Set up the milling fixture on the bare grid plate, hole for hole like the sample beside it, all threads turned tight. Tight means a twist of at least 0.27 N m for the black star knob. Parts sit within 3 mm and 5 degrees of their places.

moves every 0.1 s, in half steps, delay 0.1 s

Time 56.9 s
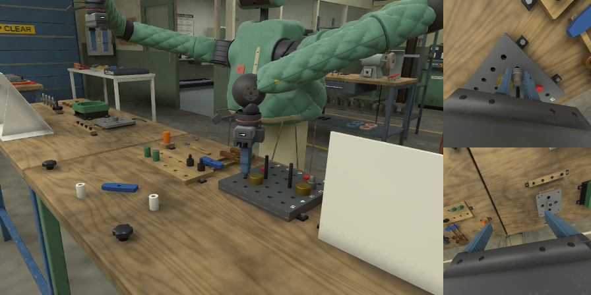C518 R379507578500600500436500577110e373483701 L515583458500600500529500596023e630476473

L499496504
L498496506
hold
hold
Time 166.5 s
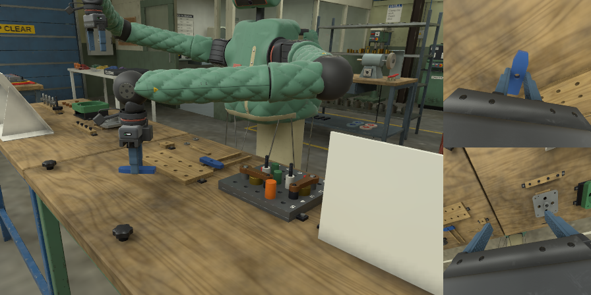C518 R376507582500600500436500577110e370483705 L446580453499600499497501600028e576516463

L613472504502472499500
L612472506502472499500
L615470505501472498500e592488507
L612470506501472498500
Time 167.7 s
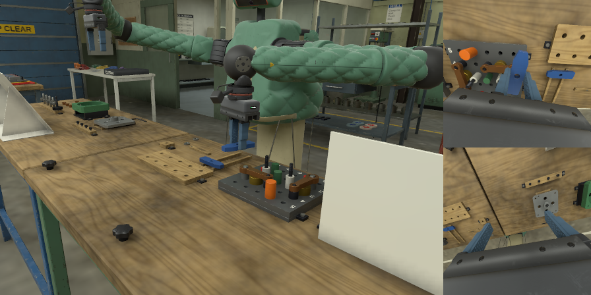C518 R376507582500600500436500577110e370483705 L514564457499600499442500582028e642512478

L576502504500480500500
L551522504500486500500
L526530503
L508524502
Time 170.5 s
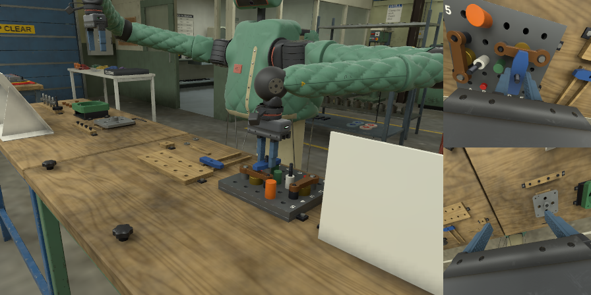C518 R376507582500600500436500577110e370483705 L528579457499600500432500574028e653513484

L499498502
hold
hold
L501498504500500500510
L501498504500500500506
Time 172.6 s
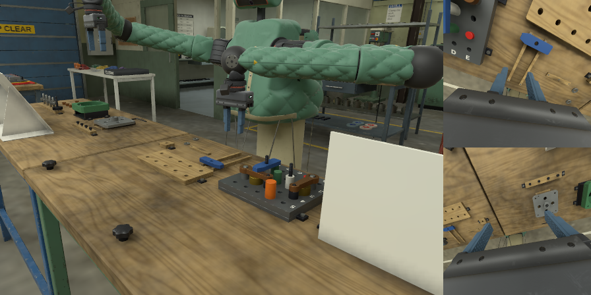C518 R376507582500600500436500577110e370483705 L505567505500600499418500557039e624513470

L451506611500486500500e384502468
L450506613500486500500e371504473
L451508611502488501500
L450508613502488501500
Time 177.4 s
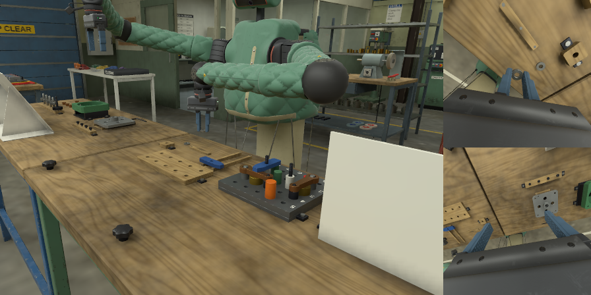C518 R376507582500600500436500577110e370483705 L483580550499600500402500519022e577519463

L549478397500486500500e630482503
L549478399500486500500e624484509
L549476399498486499500e619486512
L549478399498488499500e609488518
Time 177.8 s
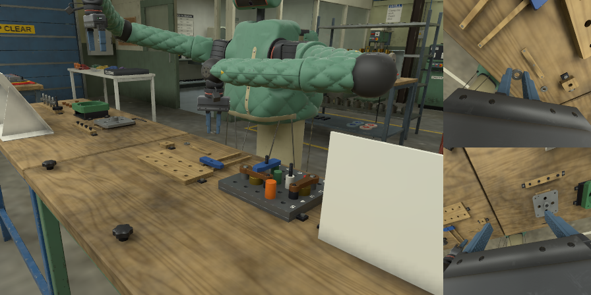C518 R376507582500600500436500577110e370482705 L493576528499600500401499510022e605515465

L549480397499486498500e602492520
L547476399500486500500e593486524
L547478399500486500500
L547478399498488499500
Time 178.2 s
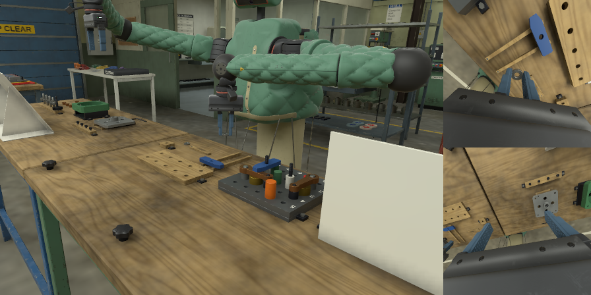C518 R376508582500600500436500577110e370483705 L504572507500600500400500501022e627513471

L549474397498486499500
L549476397498486499500
L549476399498486499500
L547478399498488499500
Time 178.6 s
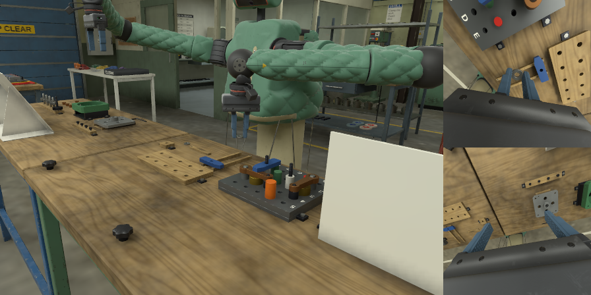C518 R376507582500600500436500577110e370483705 L514567486500600500400500491022e642512478

L546478401500488500500
L546480401500486500500
L544486408498486499500
L533506432498490499500
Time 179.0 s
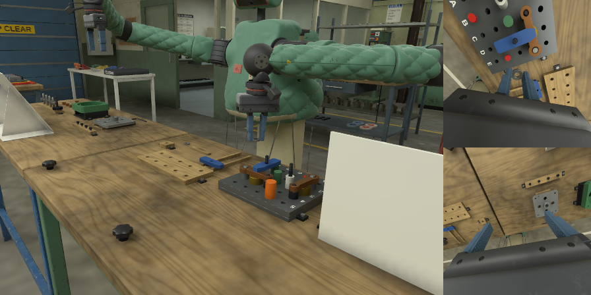C518 R376507582500600500436500577110e370483705 L524564465500600500402500482022e651511483

L523524454498494499500
L512530480
L504526493
L499512502
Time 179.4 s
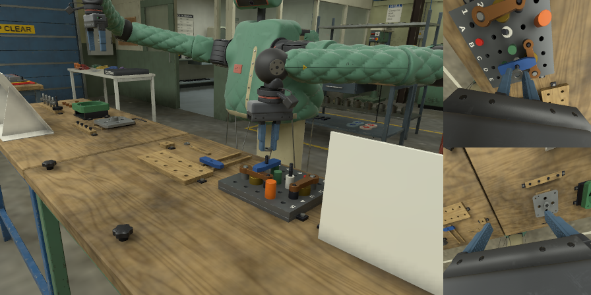C518 R376507582500600500436500577110e370483705 L529569457500600500402500478022e653512484

hold
L501496504
hold
hold
hold
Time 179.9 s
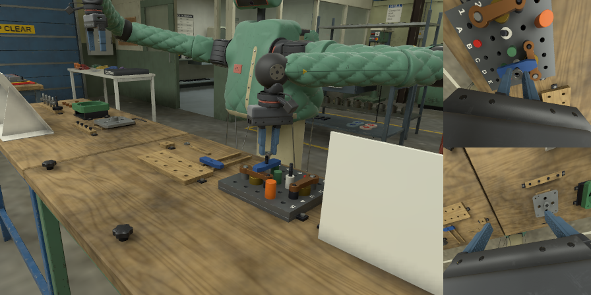C518 R376507582500600500436500577110e370483705 L529570457500600499402500478022e653512484

L499496504
L498496506
L498496506
hold
hold
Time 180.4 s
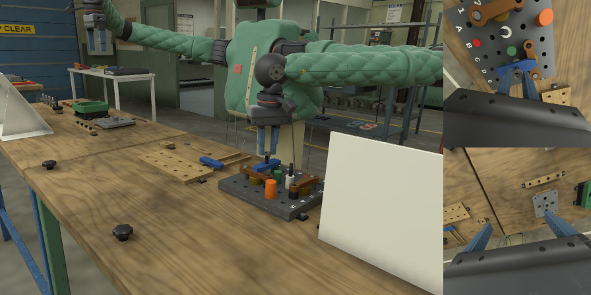C518 R376507582500600500436500577110e370483705 L528570457500600499402500478022e653512484

hold
L499498502
L501500502
L501504502
L501506504
L499508504
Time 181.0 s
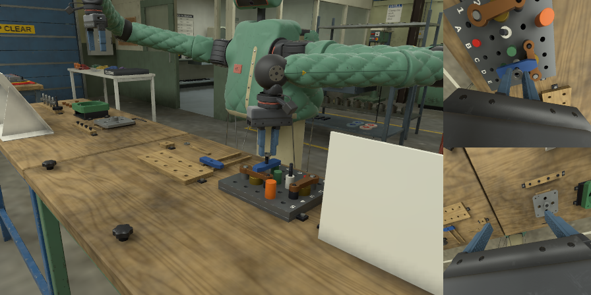C518 R376507582500600500436500577110e370483705 L528572457500600499402500478022e653512484

L499508502
L499508502
L499508502
L499508504
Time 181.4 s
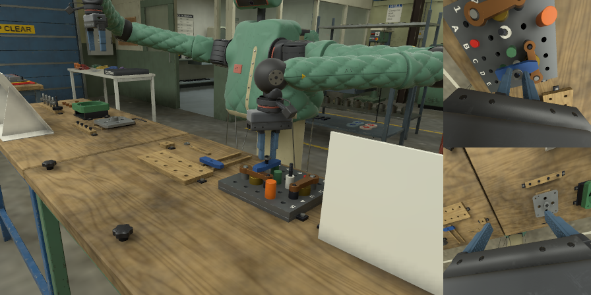C518 R376507582500600500436500577110e370483705 L528574457500600499402500478022e652513484

L501510502
L501510502
L499508502
L499504504
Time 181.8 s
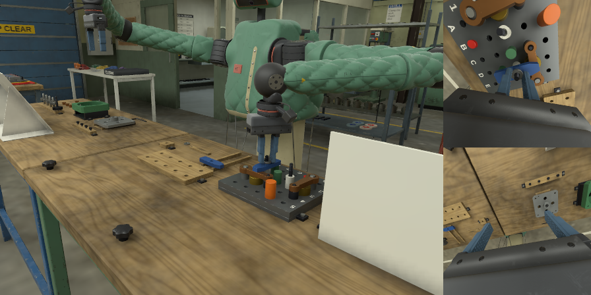C518 R376507582500600500436500577110e370483705 L528576457500600499402500478022e652513484

hold
hold
hold
L499498502500500500510
L499498502500500500508
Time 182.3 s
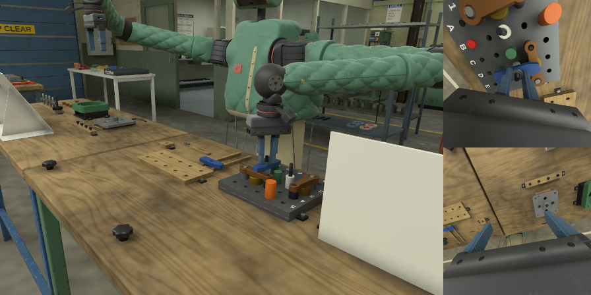C518 R376507582500600500436500577110e370483705 L528577457500600500402500478022e652513484

hold
hold
hold
hold
L501488502
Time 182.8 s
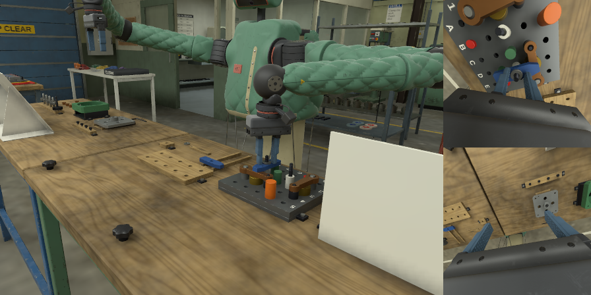C518 R376507582500600500436500577110e370483705 L528577457500600500402500478030e652513484

L501476502
L496458507500498500500
L487442517500494500500e481492486
L470444533500488500512e467492478
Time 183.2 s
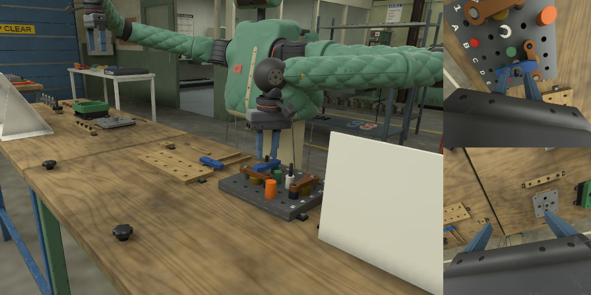C518 R376507582500600500436500577110e370483705 L527570458500600500403500476030e652512483

L448462554500480500500e446494469
L431488570500472500500e430502460
L422506580500468500500e417502456
L424518581500468500500
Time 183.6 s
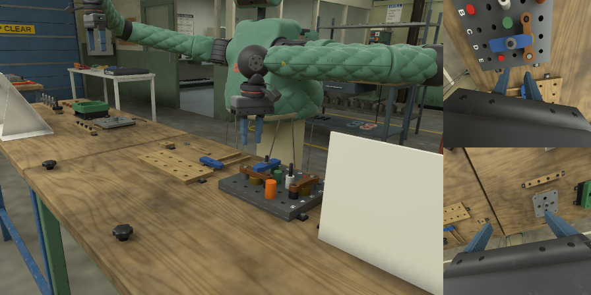C518 R376508582500600500436500577110e370483705 L514567470500600500409500459030e641511477

L421518584500468500500
L421524582500468500500
L423532583500468500500
L435544571500474500500e406518472
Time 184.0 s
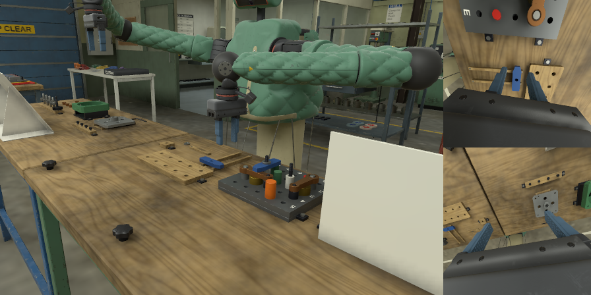C518 R376507582500600500436500577110e370483705 L498572486501600500420500440042e623514470

L450554553499480502500e422518481
L470550533499488502500
L489538516499494502500
L498520506
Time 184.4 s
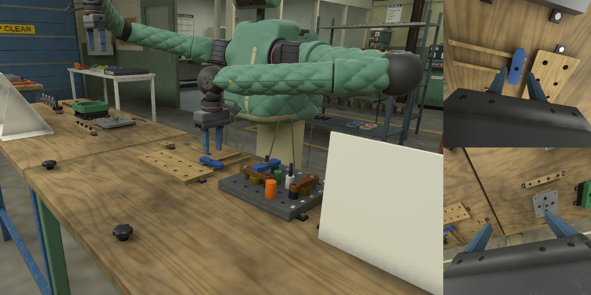C518 R376507582500600500436500577110e370483705 L490582493501600499427500432042e613517467

L501508502
hold
hold
L498512506
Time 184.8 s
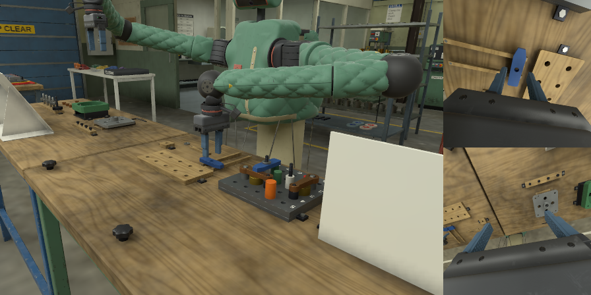C518 R376507582500600500436500577110e370483705 L490584493500600499427500432042e613517467

L496528507
L496534507
L496528505500500500493
L501516504
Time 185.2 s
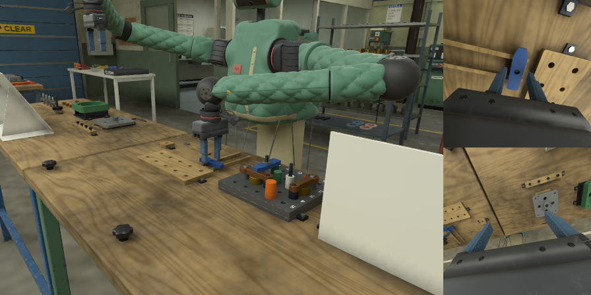C518 R376507582500600500436500577110e370483705 L489590494500600499427500432042e612519467

L501504502
L501498502
L499496502500500500465
hold
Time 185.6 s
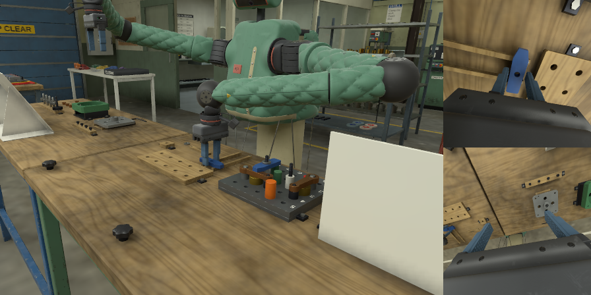C518 R376507582500600500436500577110e370483705 L489591494500600500427500432028e612520467

L499496502
hold
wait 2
L501484502
L504468501
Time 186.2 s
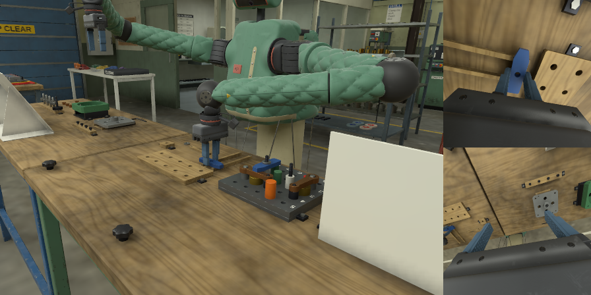C518 R376507582500600500436500577110e370483705 L489591494500600500427500432028e612520467

L513442489
L528426474e528474506
L545422456e549472511
L560432442e562478517
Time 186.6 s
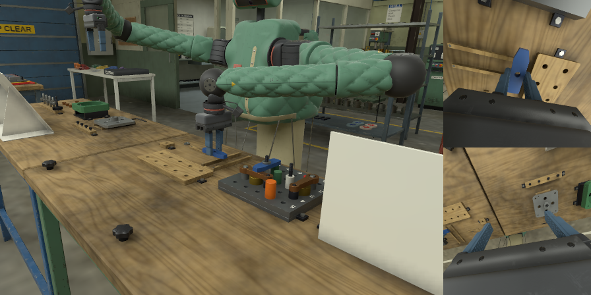C518 R376507582500600500436500577110e370482705 L495578489500600499427500432028e620515469

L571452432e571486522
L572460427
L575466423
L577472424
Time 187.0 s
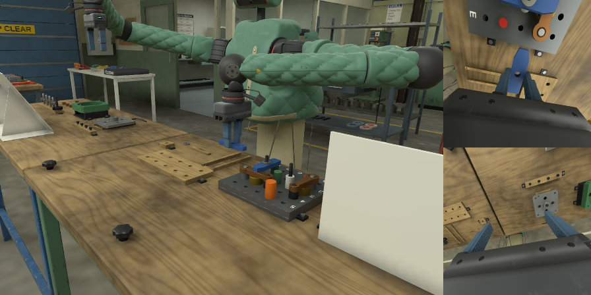C518 R376507582500600500436500577110e370483705 L510570474500600500427500432028e636512475

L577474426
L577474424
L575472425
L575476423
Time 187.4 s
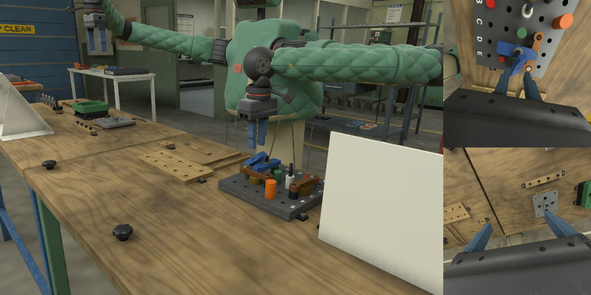C518 R376507582500600500436500577110e370483705 L526565459500600500427500432012e650511483

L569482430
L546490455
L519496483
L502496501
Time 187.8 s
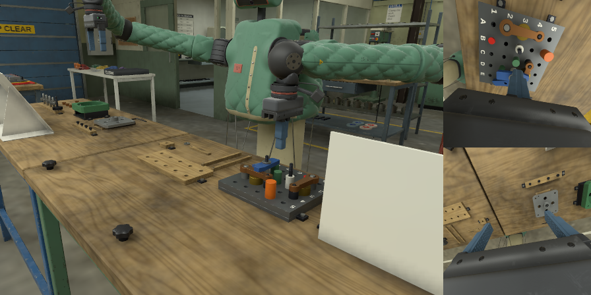C518 R376507582500600500436500577110e370483705 L536564449500600500427500432000e657511487

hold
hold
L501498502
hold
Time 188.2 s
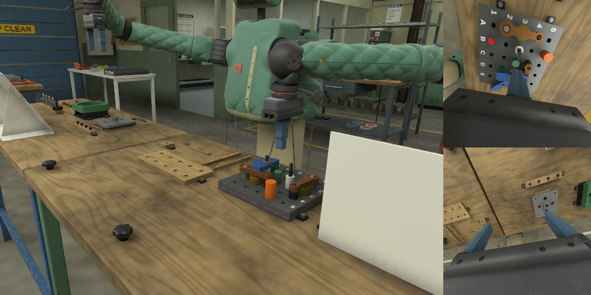C518 R376507582500600500436500577110e370483705 L536563449500600500427500432000e657511487

hold
L496496513502514492538
L489496524506528485500
L478496542507534481500
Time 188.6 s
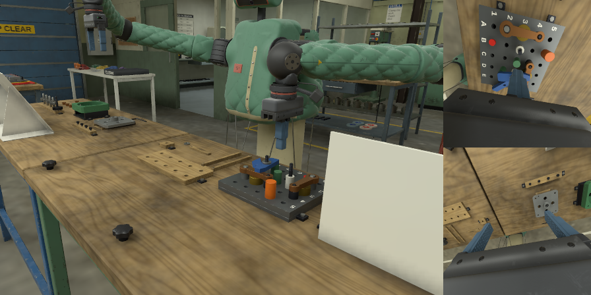C518 R376507582500600500436500577110e370483705 L535564451505600502421505440000e654511485

L469496554505534481500
L463500567506534479500
L460504570508534479500
L462514568507534481500
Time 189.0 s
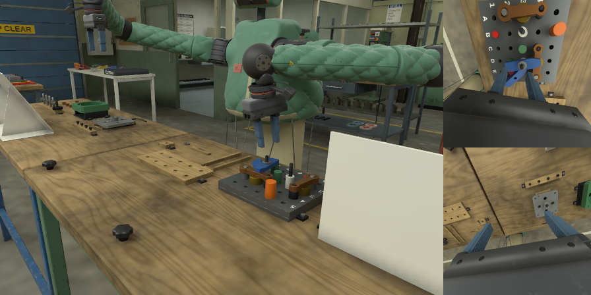C518 R376507582500600500436500577110e370483705 L527564462520598504410520460038e642512478

L466524563507534481500
L478536548505534481500e429508470
L486544536508534479500e430512475
L497546520508534479500e441518480
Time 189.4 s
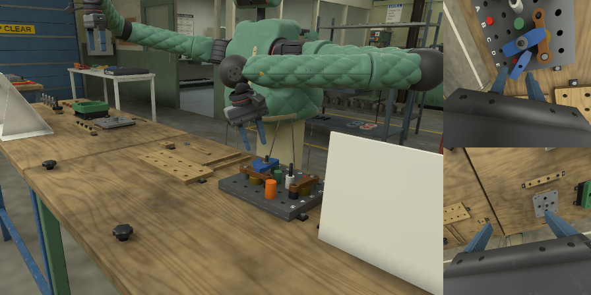C518 R376508582500600500436500577110e370483705 L522572472534594502407533484038e630514472

L503548511507532481500e448518484
L505538504504526487500
L506522502502514492500
L503510503501506496500
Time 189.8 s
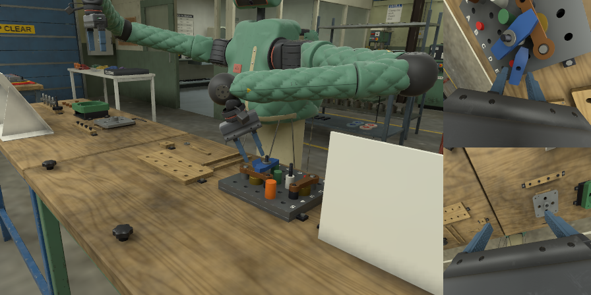C518 R376507582500600500436500577110e370483705 L522580473543590499410543502038e625517470

hold
hold
hold
L501506502500502500496
L505514504
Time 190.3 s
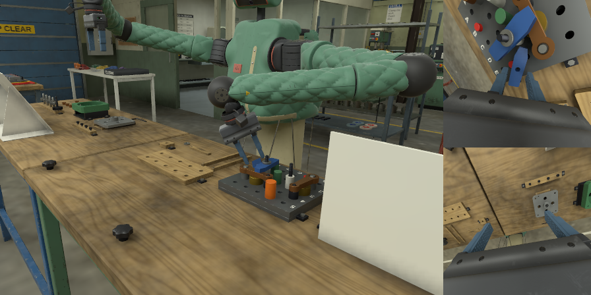C518 R376507582500600500436500577110e370483705 L523581473544590499410544504038e624517470

L508520502500502500500
L510516503499502502497
L508512502
L505508504500500500500
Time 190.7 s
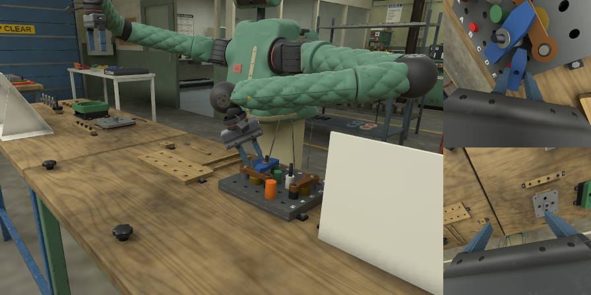C518 R376507582500600500436500577110e370483705 L524584473543590498410543505032e626518471

L503508503
L503508503502500501468
hold
hold
